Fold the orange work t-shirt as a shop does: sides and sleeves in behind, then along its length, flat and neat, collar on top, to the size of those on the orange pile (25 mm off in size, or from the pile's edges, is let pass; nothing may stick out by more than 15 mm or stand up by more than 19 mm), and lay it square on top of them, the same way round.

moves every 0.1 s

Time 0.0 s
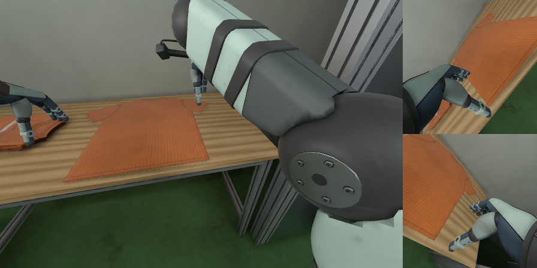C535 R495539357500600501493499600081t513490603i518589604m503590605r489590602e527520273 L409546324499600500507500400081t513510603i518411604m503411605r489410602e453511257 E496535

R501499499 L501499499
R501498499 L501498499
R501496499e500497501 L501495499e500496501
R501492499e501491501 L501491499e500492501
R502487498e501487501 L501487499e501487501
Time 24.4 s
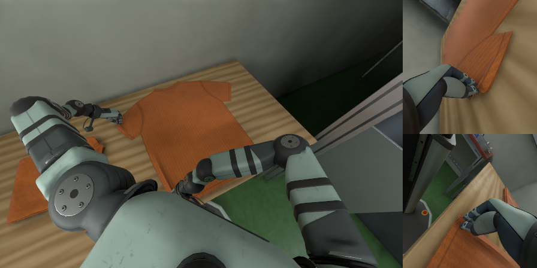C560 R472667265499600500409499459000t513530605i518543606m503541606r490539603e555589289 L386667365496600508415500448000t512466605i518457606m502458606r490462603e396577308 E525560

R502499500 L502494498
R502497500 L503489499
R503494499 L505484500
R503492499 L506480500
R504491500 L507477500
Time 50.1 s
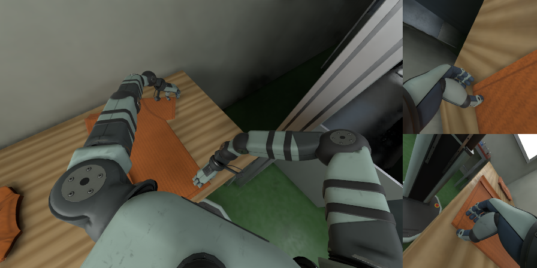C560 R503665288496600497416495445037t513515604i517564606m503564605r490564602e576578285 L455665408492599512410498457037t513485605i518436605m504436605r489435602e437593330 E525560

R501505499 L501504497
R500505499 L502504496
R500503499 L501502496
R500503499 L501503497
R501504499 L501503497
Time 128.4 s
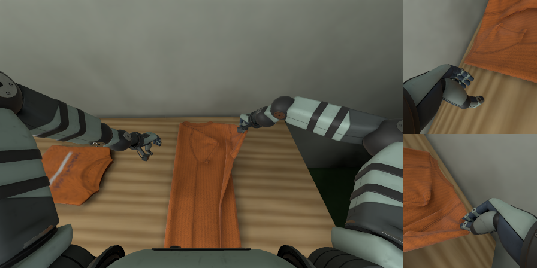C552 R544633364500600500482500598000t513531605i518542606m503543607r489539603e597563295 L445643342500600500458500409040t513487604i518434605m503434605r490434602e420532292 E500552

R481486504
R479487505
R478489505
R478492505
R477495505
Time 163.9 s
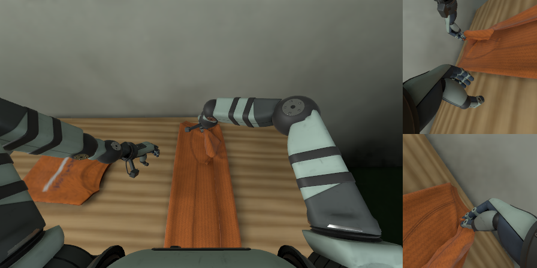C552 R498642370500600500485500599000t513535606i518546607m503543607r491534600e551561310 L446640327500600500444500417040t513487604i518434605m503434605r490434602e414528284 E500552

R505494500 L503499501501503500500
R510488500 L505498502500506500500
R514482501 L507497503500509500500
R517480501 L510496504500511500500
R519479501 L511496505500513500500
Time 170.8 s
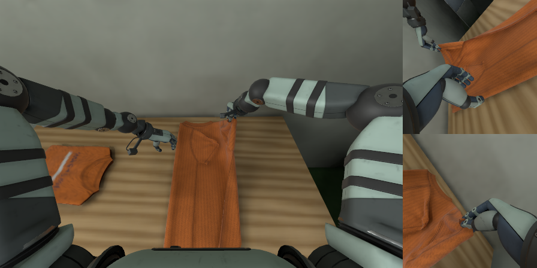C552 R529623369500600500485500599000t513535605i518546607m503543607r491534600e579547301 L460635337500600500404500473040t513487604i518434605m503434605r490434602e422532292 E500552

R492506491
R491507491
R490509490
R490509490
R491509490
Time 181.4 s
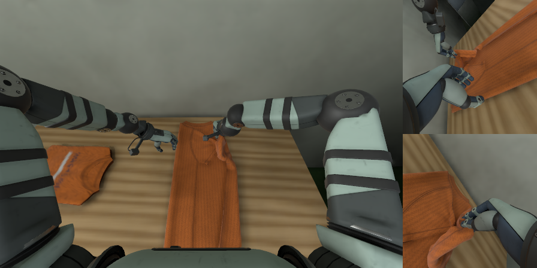C552 R516639358500600500484500599000t513535605i518546607m503543607r491534600e571553306 L462636338501600499405501470039t513487604i518435605m503435605r490435602e423533293 E500552

R501499499500496500500 L518511503495492498500t500490499i499505499m500503499
R502499500500495501500 L522514504494490498500t500499500i500501500m500501500
R502499500500494501500 L524515504494488497500
R502499499500494500500 L525515504494487496500
R502499499500494500500 L526515504494487496500
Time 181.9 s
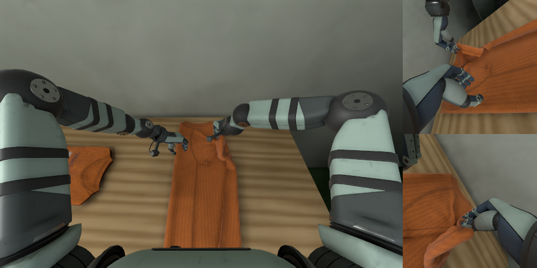C552 R516638358500600500474500596000t513535605i518546607m503543607r491534600e574553305 L475644340509599488413501451036t513484604i518436605m503436605r490436602e426540299 E500552

R502498499500494500500 L525514505493488497500t500501500
R502498500500494500500 L524513505493488496500
R501499500500493500500 L524513505494487496500
R501499499500493500500 L523512505495489496500e506520509
R502499499500494500500 L523511505496492496500
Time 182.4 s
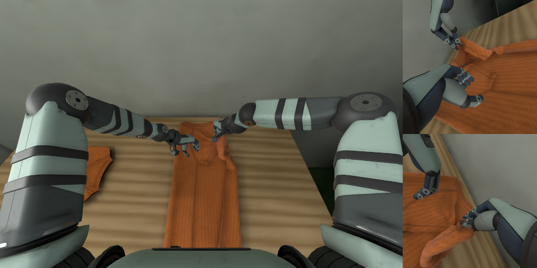C552 R517638358500600500463500593000t513535605i518546607m503543607r491534600e577553304 L487651343518596480425500434036t513485604i518436605m503436605r490436602e431550305 E500552

R502499499500494500500 L522511505496493496500
R502499499500494500500 L522511505496494496500
R501499500500494501500 L522510506497494496500
R501499500500494500500 L522509506497493496500
R502499499500493500500 L521509506497493496500
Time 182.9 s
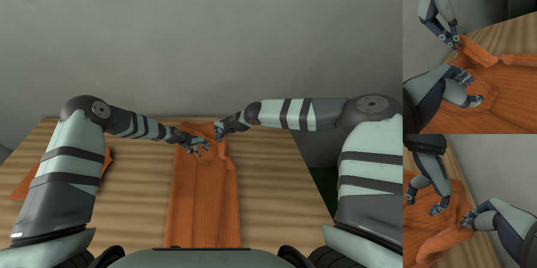C552 R518638358500600500451500587000t513535605i518546607m503543606r491534600e580554303 L500657347529592475435501424036t513485604i518436605m503436605r490436602e436559308 E500552

R501498499500493500500 L520508505497494496500
R501498500500494500500 L519507505496494496500
R501499500500495500500 L517507505497494496500
R501499499500496500500 L513505504498495497500
R501500499500497500500 L510503503498497498500
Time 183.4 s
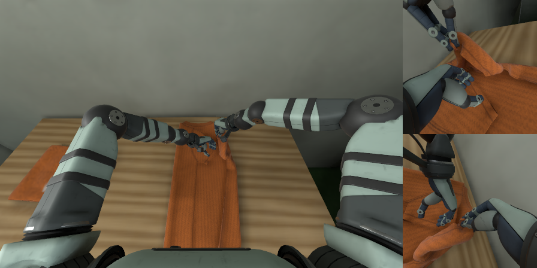C552 R518637358500600500443500582000t513535605i518546607m503542606r491534600e581554302 L509661350537589474442500418036t513485604i518436605m503436605r490436602e441568310 E500552

R500499499 L505501502499498499500
hold
hold
hold
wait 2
R498499499
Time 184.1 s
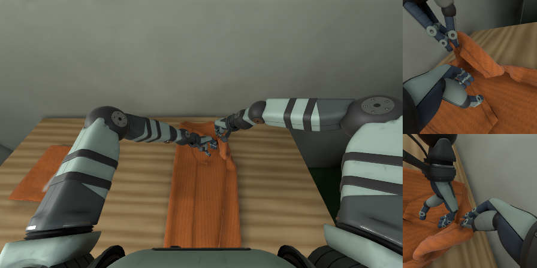C552 R518637359500600500442500582000t513535605i518546607m503542606r491534600e582554302 L510661351539588473444500417036t513485604i518436605m503436605r490436602e442569310 E500552

hold
hold
hold
hold
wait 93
L501500500501502500500
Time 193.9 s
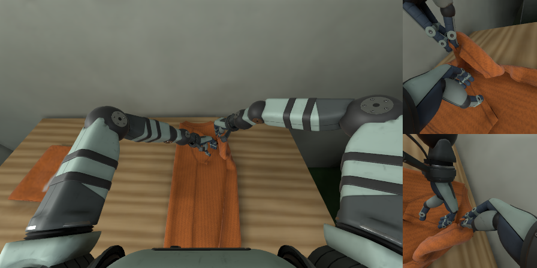C552 R518637359500600500442500582000t514536605i518547607m503542606r491534600e581554302 L510661351538588474443500418036t513485604i518436605m503436605r490436602e442569310 E500552

L503501502502504501500
L505502503502506503500
L507502503503507504500
L508502501504509504500
L508501500503509504500
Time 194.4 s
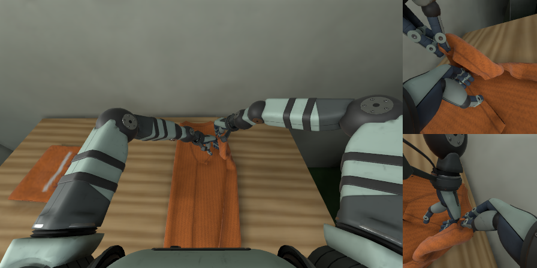C552 R518637359500600500442500582000t514536605i518547607m503542606r491534600e581554302 L513663353531591474434500425036t513485604i518436605m503436605r490436602e447570310 E500552

L508501499502506502500
L508502498501502501500
L507502496
L508501494
L508501493
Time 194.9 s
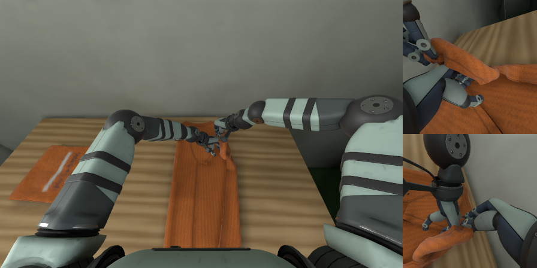C552 R518637359500600500442500582000t514536605i518547607m503542606r491534600e581554302 L518664352527593474430500428036t513485604i518436605m503436605r490436602e452571310 E500552

L508501493
L507501492
L506500491501501500500
L505500492
L503500493500500500500
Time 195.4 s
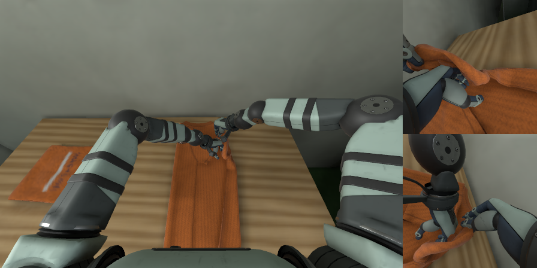C552 R518637359500600500442500582000t514536605i518547607m503542606r491534600e581554302 L522665348527593474430500429036t513485604i518436605m503436605r490436602e454571310 E500552

L501499496
L500499498
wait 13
Lt500499500i500501500m500502500r500502500
Lt500496500i500505500m500505500r500505500
Lm500505500r500506500
Lt500496500i500505500m500505500r500506500
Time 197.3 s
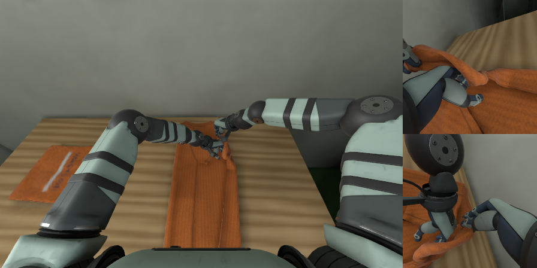C552 R518637359500600500442500582000t514536605i518547607m503542606r491534600e581554302 L522665348527593474430500428031t513483604i518439605m503439605r490439602e454571310 E500552

Lt500496500i500504500m500505500r500506500
Li500504500m500505500r500506500
Lt500496500i500505500m500505500r500506500
Lt500496500i500505500m500505500r500506500
Lt500496500i500505500m500505500r500506500
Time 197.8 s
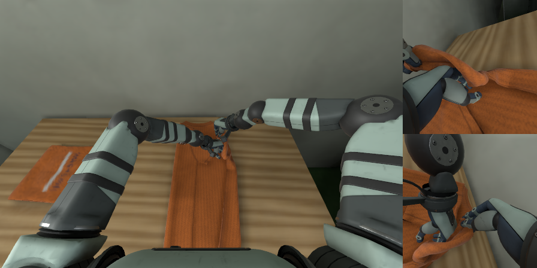C552 R518637359500600500442500582000t514536605i518547607m503542606r491534600e581554302 L522665348527593474430500428017t513477604i518447605m503448605r490449603e454571310 E500552

Lt500496500i500505500m500505500r500506500
Lt499496500i500505500m500506500r500506500
Lt499496500i500505500m500506500r500506499
Lt500496500i500505500m500506500r500506499
Lt500495500i500505500m500506500r500505500
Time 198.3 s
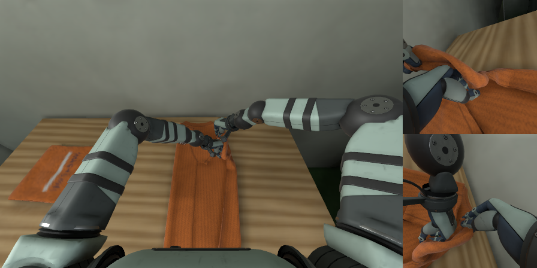C552 R518637359500600500442500582000t514536605i518547607m503542606r491534600e581554302 L522665348527593474430500428005t512472604i518453606m503456606r490458602e454571310 E500552

Lt500495500i500506499m500506499
Lt500495500i500506498
Lt500495500
Lt500494500m500501500
Lt500493499
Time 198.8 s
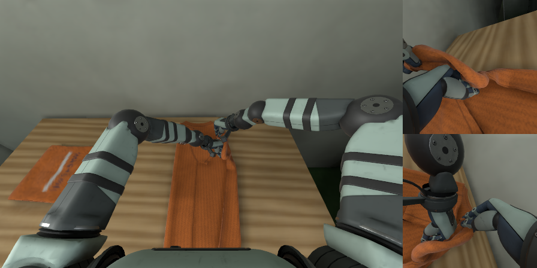C552 R518637359500600500442500582000t514536605i518547607m503542606r491534600e581554302 L522665348527593474430500428000t512467605i518459605m503461606r490462602e454571310 E500552

Lt500492499
hold
hold
Lt501489497i499502499m501503498
Lt503473489i498511495m501508496
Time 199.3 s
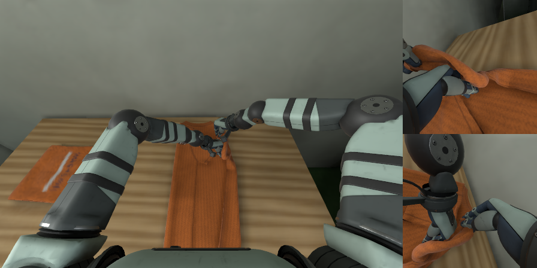C552 R518637359500600500442500582000t514536605i518547607m503542606r491534600e581554302 L522665348527593474430500428000t512463605i519457605m503460606r490462602e454571310 E500552

Lt506461478i497519490m502512493
Lt507459472i496523487m502513492
Lt507469477
Lt508477482m501506496
Lt507480484
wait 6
L499499499i497518490
L496498501t506486489i498513492m500501498r499497500
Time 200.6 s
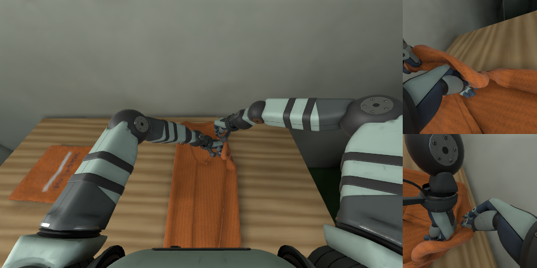C552 R518637359500600500442500582000t514536605i518547607m503542606r491534600e581554302 L522665348527593474430500429000t511444597i518461604m504468602r490462602e454571310 E500552

L493497504t503507501i499498499m499487503r499491501
L489496506t501533507i501480502m498472504r498478501
L487495507t501538508i501479503m499471506r499477501
L485494507i501480503m499474506r501485499
R500499499 L484493507t501534510i501478505r502493498
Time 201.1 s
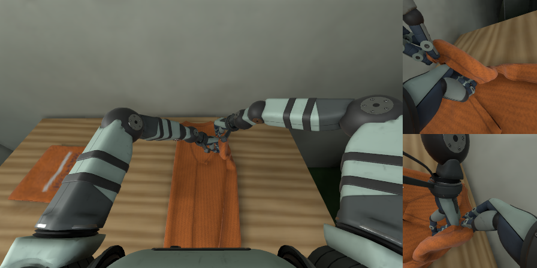C552 R518637359500600500442500582000t514536605i518547607m503542606r491534600e581554302 L516663352527593474430500428011t512469602i519446605m503444605r489437603e451570310 E500552

R505498500500501500500 L483492505t502527505i499483502m501488501
R511496501500502500500e507504498 L483492503
R516495503500504500500 L483491502502503501500r500499500
R520495504500505500500 L483490500504506502500m500499500
R523495505501506500500 L482490499505507503500
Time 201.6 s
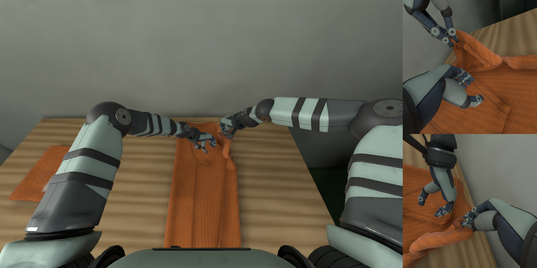C552 R524636360500600500446500584000t513536605i518547607m503542606r491534600e586554300 L508659353524594475427501432037t513485604i517436605m504436605r490435602e445565310 E500552

R525496506500507500500 L482489498506507504500
R525497506500507500500 L482487497506508504500
R525499506500506500500 L482487496506508504500
R526502506500506499500 L482486494506508504500
R526505505500506499500 L481486493506508504500
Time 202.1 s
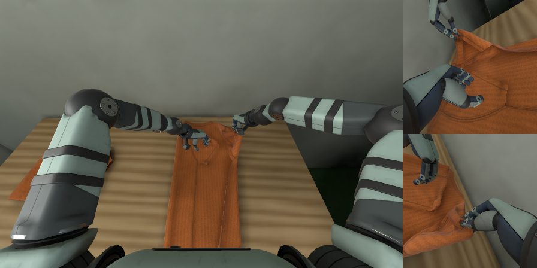C552 R540636365500600500458500591000t513536605i518547607m503542606r491534600e591554296 L497651352513598485417502444037t513486604i517436605m504436605r490435602e442555308 E500552

R527511506501507500500 L481485492506508504500
R528518506501507500500 L480483491506508504500e490482493
R527522505500506500500 L480483489506508503500
R525523505500506500500 L480483488506508503500
R523522504500506499500 L481483488505507504500
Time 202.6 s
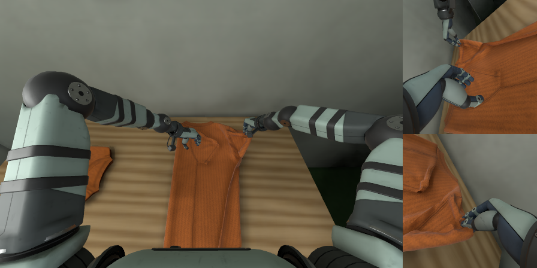C552 R555647369500600500470500595000t513536605i518547607m503542606r491534600e596560295 L486643347504600495409502458037t513486604i517436605m504436605r490435602e437543303 E500552

R520520502500506499500 L482483487505507504500
R516518501501505500500 L485486488504506503500
R514517501501504500500 L488489491503504502500
R513516501500503500500e501515502 L494494495
R512515501500503500500 L498498498500501500500
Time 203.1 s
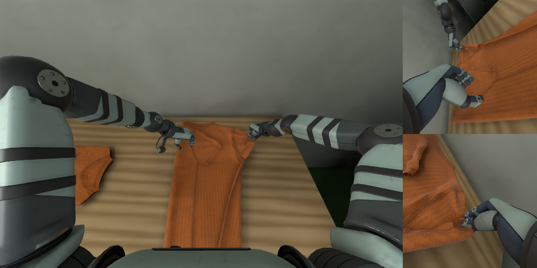C552 R563657370500600500477500597000t513536605i518547607m503542606r491534600e597567296 L480637343500600500407500464037t513486604i517436605m504436605r490435602e435535298 E500552

R510514501500503500500
R507512500500503500500
R504509499500503500500
R502506498
R501503498
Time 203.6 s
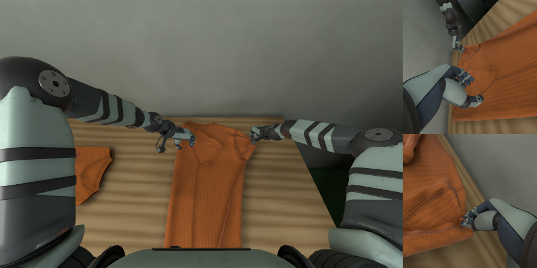C552 R566663371500600500481500598000t513536605i518547607m503542606r491534600e597571296 L480638343500600500406500465037t513486604i517436605m504436605r490435602e435535298 E500552

hold
hold
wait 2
L507501499500498500500t500499500r500502500
R500499499500498500500 L515504499500497500500t500492500i500503500m500502500
R500499499500496500500 L522506499500496500500t500499500i500501500m500501500r500501500
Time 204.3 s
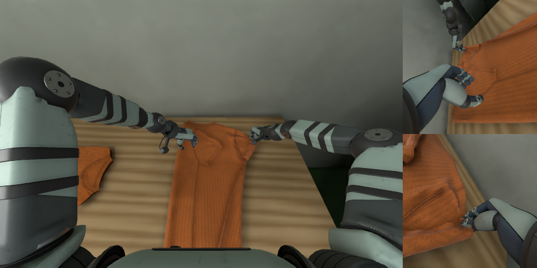C552 R567663371500600500480500598000t513536605i518547607m503542606r491534600e597571296 L483639343500600500407500463035t513484604i517437605m504436605r490437602e437536299 E500552

R500499499500496500500 L527508500500495500500t500495500i500503500m500502500
R500499500501495500500 L531509500500494500500t500502500i500500501m500501500
R499499500501495500500 L533510500501493500500i500500501
R499499498500495500500 L534509500501493500500i500499500
R499499498500495500500 L534510500500494500500
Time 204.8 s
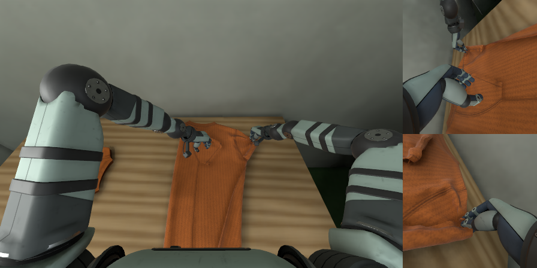C552 R566663371500600500472500596000t513536605i518547607m503542606r491534600e597571296 L498643344500600500411500453032t513483604i517438606m504438605r490437602e449540302 E500552

R499499499500495500500 L534510500500494500500
R499499499500494499500 L534510500500493500500
R499499499500494500500 L533509500501493500500
R499498499500495500500 L534509500501494500500
R499499498500495500500 L534510500500494500500e518521503
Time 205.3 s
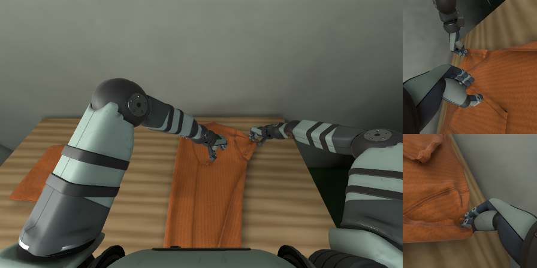C552 R566663371500600500462500592000t513536605i518547607m503542606r491534600e597571296 L519649345500600500418500442033t513483604i517437605m504438605r490437602e464547303 E500552

R499498499500495500500 L534510500500493499500e512526506
R499499499500495500500 L533510500501493499500e512528505
R499499500500495500500 L533509500501494500500e515529503
R500499499500495500500 L532508500501494500500e516531502
R500499498500495500500 L529507500501494500500e515530500
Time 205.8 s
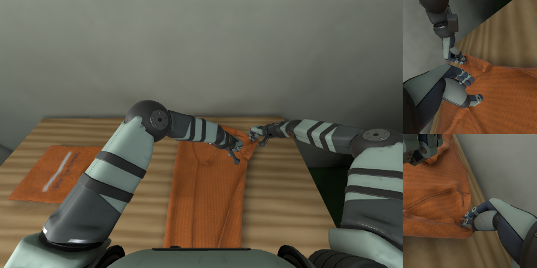C552 R566663371500600500453500588000t513536605i518547607m503542606r491534600e597572296 L538655346500600500426500432033t513483604i517437605m504438605r490437602e471561305 E500552

R499499498500496500500 L524507499500495500500e514527498
R499499499500497500500 L517505499500497500500e513521497
L508502499e507512498
R498498499
L499498499
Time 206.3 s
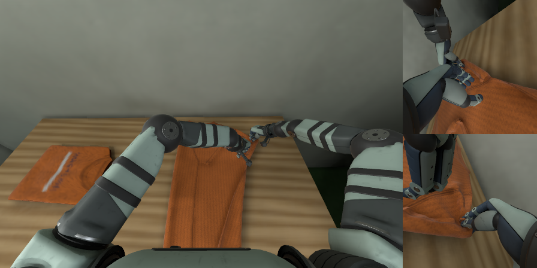C552 R566662371500600500449500586000t513536605i518547607m503542606r491534600e597571296 L546657346500600500430500429033t513483604i517437605m504438605r490437602e475569304 E500552

L499499499
hold
L500500499
L502503500500502500500
L505506500500504500500e503513499
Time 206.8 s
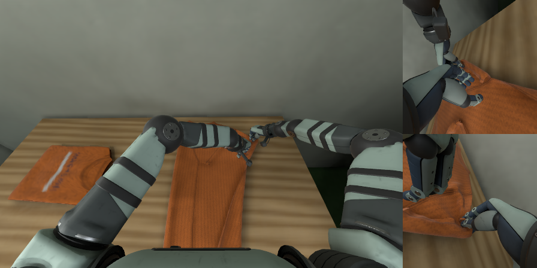C552 R566662371500600500449500586000t514536605i518547607m503542606r491534600e597572296 L547658346500600500429500430033t513483604i517437605m504438605r490437602e476570304 E500552

L507507501501504500500e504517499
L507508501501504500500e506518497
L507508501500505499500
L507508501500505499500
L507507501500504500500e507520495
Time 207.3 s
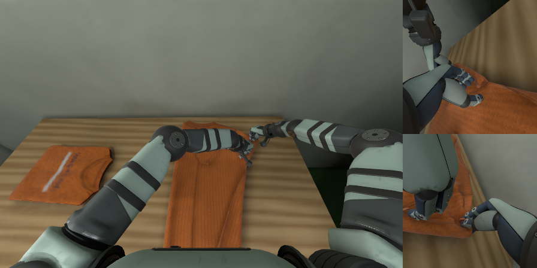C552 R566662371500600500449500586000t514536605i518547607m503542606r491534600e597572296 L550663347500600500424500435033t513483604i517437605m504438605r490437602e478578302 E500552

L509506500501505500500e504527495
L511504501502505499500e504533493
L506506502501504499500e504534491
L498507500499502500500e503523493
Le503509497
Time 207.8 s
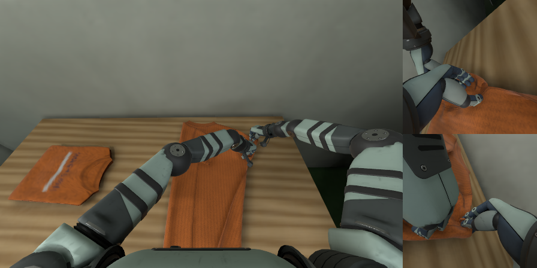C552 R566663371500600500449500586000t514536605i518547607m503542606r491534600e597572296 L555667348501600500419501442033t513483604i517437605m504438605r490437602e479592300 E500552

L498499499
hold
Lt500499500i500502500m500502500r500501500
Lt500495500i500505500m500505500r500504500
Li500505500
Lt500496500i500505500m500505500r500505500
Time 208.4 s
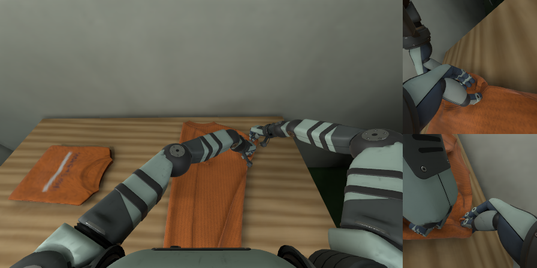C552 R566663371500600500449500586000t514536605i518547607m503542606r491534600e597572296 L554667349500600500419500442025t513479604i517442605m504442605r490440602e479593300 E500552

Lt500496500i500505500m500505500r500504500
Li500505500m500505500r500504500
Lt500496500i500506500m500505500r500504500
Lt500496500i500506500m500505500r500504500
Lt500496500i500506500m500505500r500504500
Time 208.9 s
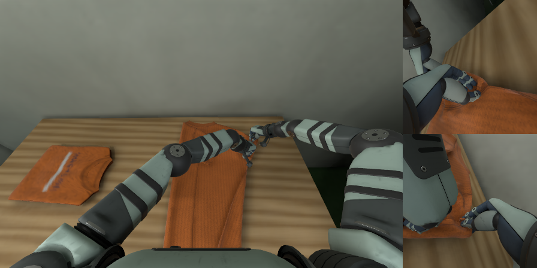C552 R566663371500600500449500586000t514536605i518547607m503542606r491534600e597572296 L554667349500600500419500442011t513474604i517450606m504450605r490447602e479593300 E500552

Lt500496500i500506500m500505500r500504500
Lt499496500i500506500m500505500r500504500
Lt499496500i500507499m500505500r500504500
Lt500496500i500507498m500505500r500504500
Lt500495500m500505500r500505500
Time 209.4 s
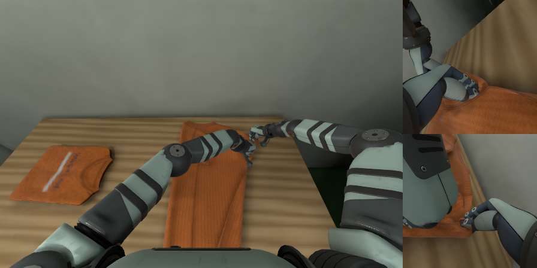C552 R566663371500600500449500586000t514536605i518547607m503542606r491534600e597572296 L554667349500600500419500442000t512469605i518460605m504458606r490453602e479593300 E500552

Lt500495500i500503499m500505500r500505500
Lt500494500r500505500
Lt500493499r500505500
Lt500492499r500505500
Lt502482493i499509497m500506497
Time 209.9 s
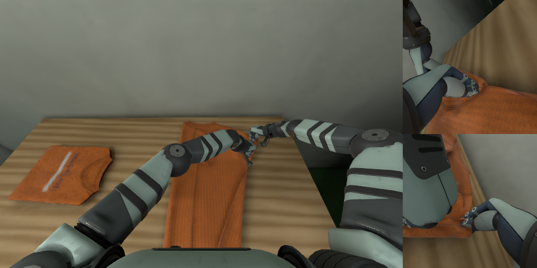C552 R566663371500600500449500586000t514536605i518547607m503542606r491534600e597572296 L554667349500600500419500442000t512466606i518458605m503460606r490461602e479593300 E500552

Lt505468482i498517491m501511493
Lt507456472i496525485m502514491
Lt508460474
hold
Lt507465476
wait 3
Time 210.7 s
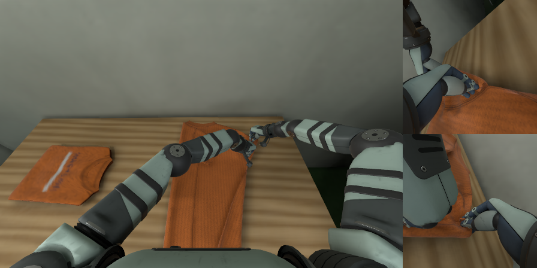C552 R566663371500600500449500586000t514536605i518547607m503542606r491534600e597572296 L554667349500600500419500442000t511455602i518460605m503462606r490462602e479593300 E500552

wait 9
L498498497
hold
hold
hold
hold
hold
hold
hold
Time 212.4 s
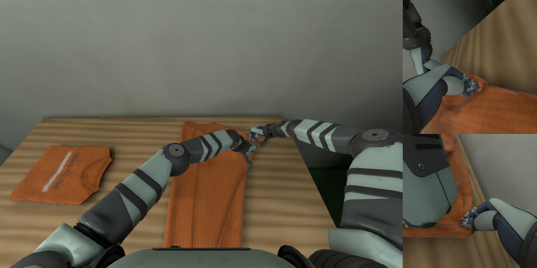C552 R566663371500600500449500586000t514536605i518547607m503542606r491534600e597572296 L554667348500600500419500442000t511454602i518460605m503462605r490462602e479592300 E500552

R495492499 L496495498500498500500
R491484499 L493490497500497500500
R489481498 L490487497500496500500m502512492
R489482498 L490487496500496500500
R489482499 L492487496500496500500
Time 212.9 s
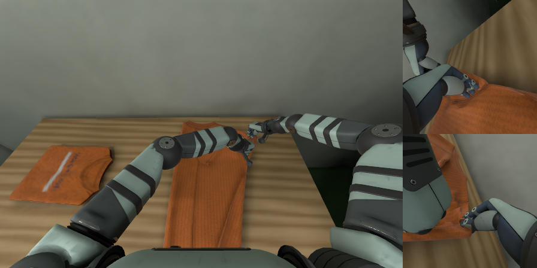C552 R562655370500600500449500586000t514536605i518547607m503542606r491534600e597567296 L551662347500600500422500437000t511454602i518460605m503462605r490462602e473589303 E500552

R489482499 L493488497500496500500
R489482498 L492488497500496500500
R490483498 L492489496500496500500t501507502i499499500m500499500r500498500
R493489499e499498500 L494493498t501509503i500498500m500496500r500496500
R497495499 L498497498t500509503i500499500
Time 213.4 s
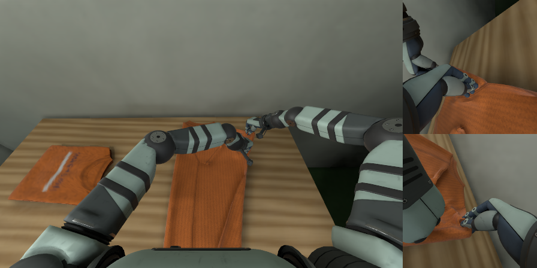C552 R558647370500600500449500586000t514536605i518547607m503542606r491534600e597562295 L548657346500600500426500432000t512456603i519458605m503460606r490459602e469586306 E500552

Lt502489494i498512494m501505496r500499500
Lt504475486i497520490m502512495r500503500
Lt506467477i496525485m502515492
Lt507468478i496524486
Lt501510504i500497501m501497500r500497500
